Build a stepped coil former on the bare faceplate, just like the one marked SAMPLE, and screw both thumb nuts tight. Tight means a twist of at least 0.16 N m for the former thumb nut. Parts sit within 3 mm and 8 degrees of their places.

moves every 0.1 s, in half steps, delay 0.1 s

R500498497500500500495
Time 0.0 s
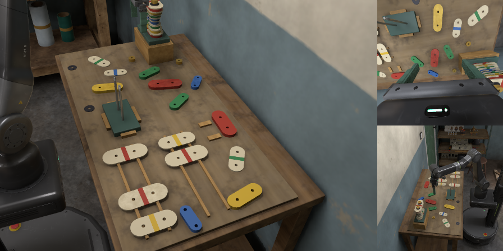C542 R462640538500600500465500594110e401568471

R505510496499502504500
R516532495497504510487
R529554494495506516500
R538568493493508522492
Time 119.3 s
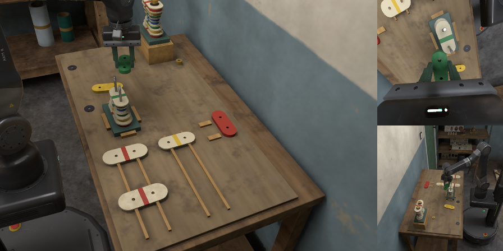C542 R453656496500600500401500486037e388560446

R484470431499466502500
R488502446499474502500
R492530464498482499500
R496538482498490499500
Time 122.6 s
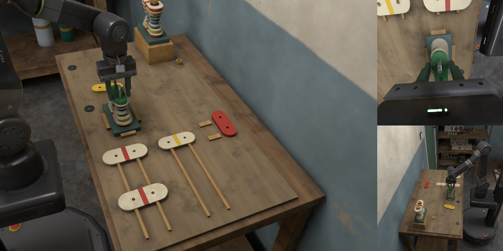C542 R450676482500600500408500461051e389559444

hold
hold
R503480490500506500500
R507462478500514500500
R514462465501524498500
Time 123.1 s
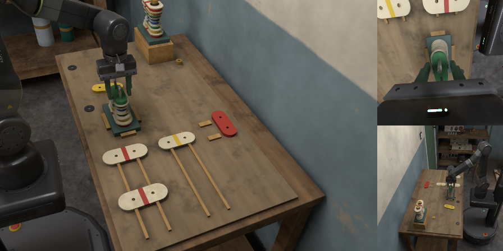C542 R451673480500600500407500464051e388559443

R520470460500532500503
R524476458500536500500
R526484462500536500505
R528490466500536500500
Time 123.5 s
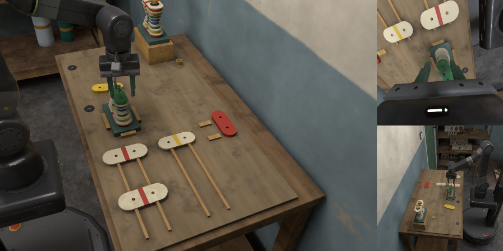C542 R455667471500600500401500488051e384559438

R533496470500536500500
R533500472498536499500
R534504475498534499503
R534510478500534500500
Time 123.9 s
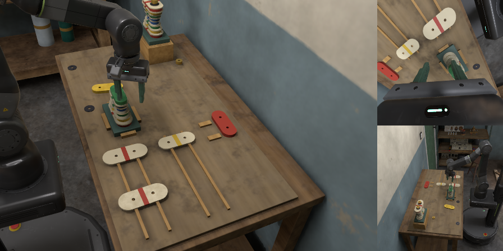C542 R462666465500600500401500515059e387559439

R536514482500536500500
R539516484500536500500
R539520484500536500503
R540522487498536499500
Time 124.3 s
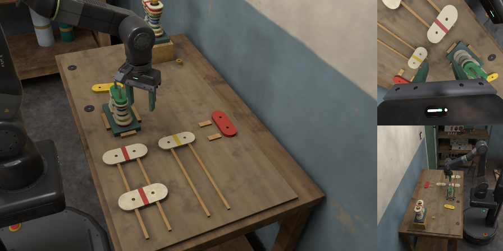C542 R471669461500600501409499542062e395560442

R538524489498536499500
R540528490500536500500
R543532492500536500503
R542534494500534500500
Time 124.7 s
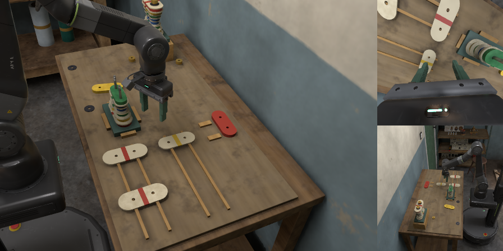C542 R480675459499600500424500565065e405562445

R544534495500534500500
R542534494500536500500
R542534494500536497503
R538530496500532497500
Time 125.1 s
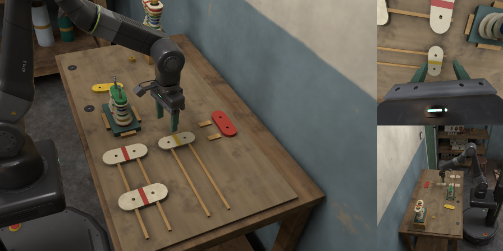C542 R490683458499600500445499583068e417567448

R531528498500526500500
R521528498500518500500
R511528498500510500500
R504518498
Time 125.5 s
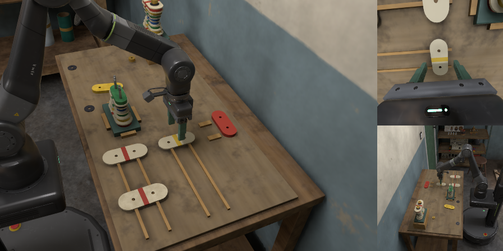C542 R496690457499600500460500592068e426571450

hold
hold
hold
hold
hold
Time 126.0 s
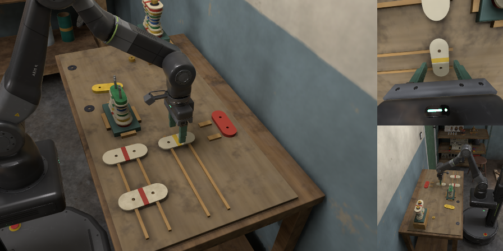C542 R497692457499600500461500592068e428572450

hold
R496498499
hold
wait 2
R497516500
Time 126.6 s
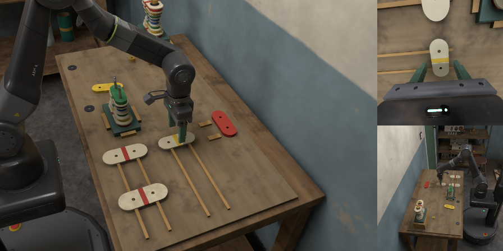C542 R496692457499600500461500592068e427572450

R497532500
R497536500
R498530499
R498518499
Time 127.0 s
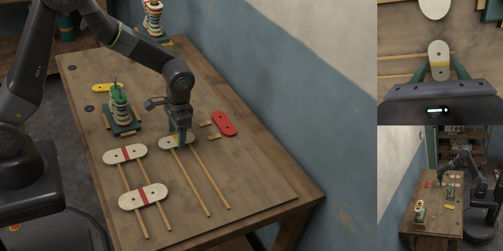C542 R496698457499600500461500592068e431574452

R498508499
hold
R497500500
R497500500501500498470
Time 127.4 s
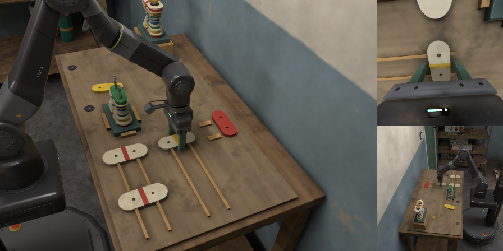C542 R496700457499600500461500592068e432575452

hold
hold
hold
hold
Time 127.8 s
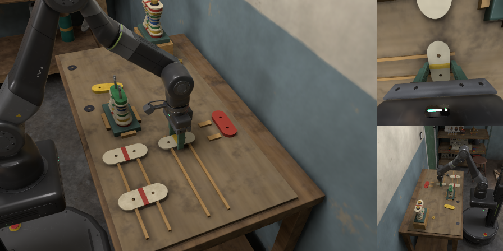C542 R496700457500600501461499592051e432575452

hold
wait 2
R496470505498504499500
R493444512498510499500
R486436529500520500500
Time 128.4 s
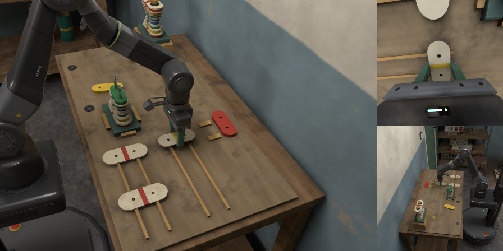C542 R496696458500600500463500593051e430574452

R481442546502530501500
R478448553500536500500
R478454553500538500500
R478456553502538501500
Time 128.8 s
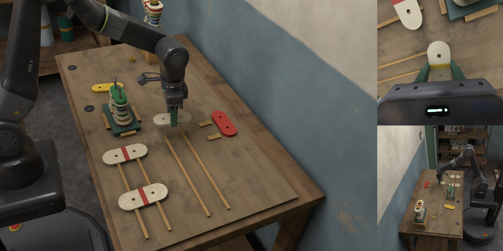C542 R492684468501600500486500599051e421569452

R478456553502538501500
R476458552500538500500
R474458548500536500500
R472460544500536500500
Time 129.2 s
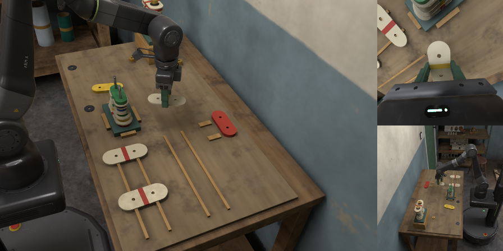C542 R487675480500600500515500599051e414567454

R472460541502538501500
R468462536502538501500
R463466530500538500500
R459468524500538500500
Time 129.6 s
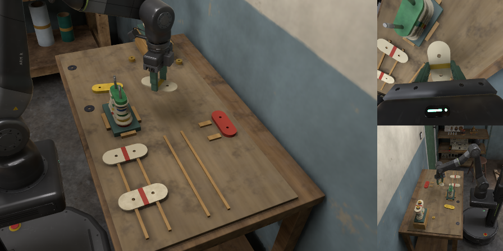C542 R480666488500600500543500590051e407565454

R458470519500536500500
R454474511500536500500
R449476504502538501500
R444478498502538501500
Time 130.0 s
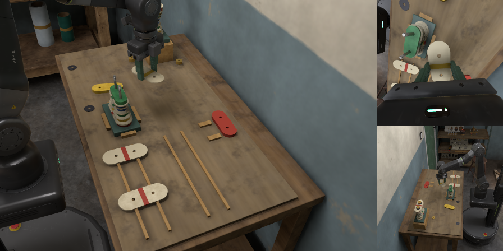C542 R471661492500600500567500575051e399562452

R442482491500536500500
R439488482500536500500
R436492475500536500500
R439496472500530500500
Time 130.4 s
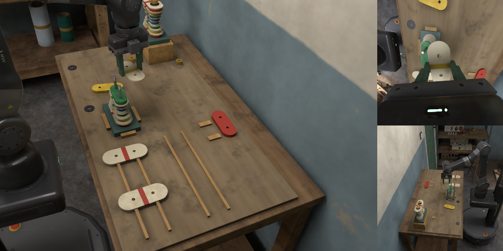C542 R458657489500600500585500553051e389560444

R449504472500524500500
R469516482500514500500
R489522492500506503500
R498516499
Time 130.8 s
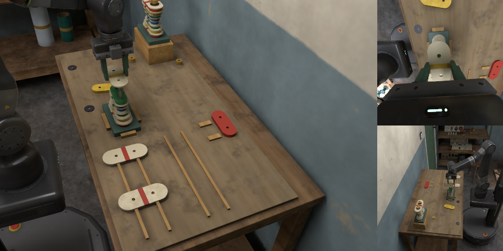C542 R449659485501600500592499539051e381558437

R500504500500500500500
hold
hold
hold
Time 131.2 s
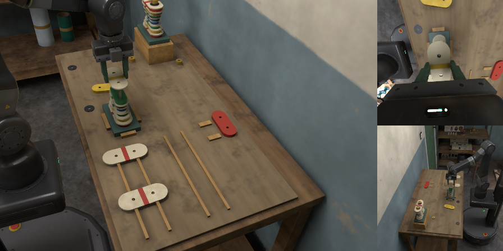C542 R449661485500600500592500539051e382559438

hold
hold
R501500498
hold
hold
R500500500
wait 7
R500502500
R501504498
R500508497
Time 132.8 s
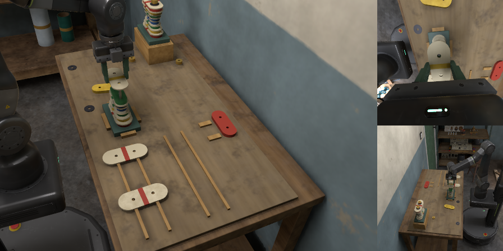C542 R449661485500600500592500539051e382559438

R498514499
R498520499
R500524500
R500534500
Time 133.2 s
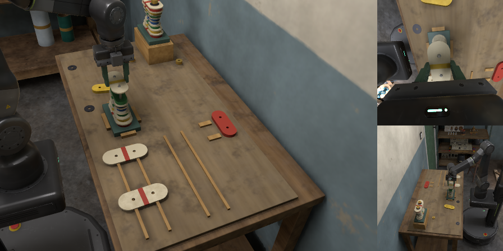C542 R449665485500600500592500539051e383559439

R498540499
R498536499
R500526500
R500516500
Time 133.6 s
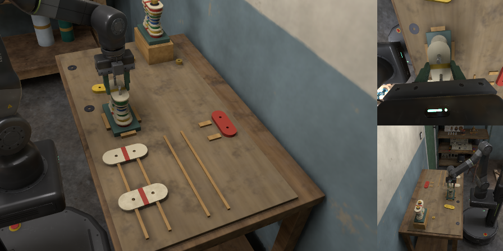C542 R449673485500600500592500539051e387559443

R501508498500500500514
hold
hold
R498500499
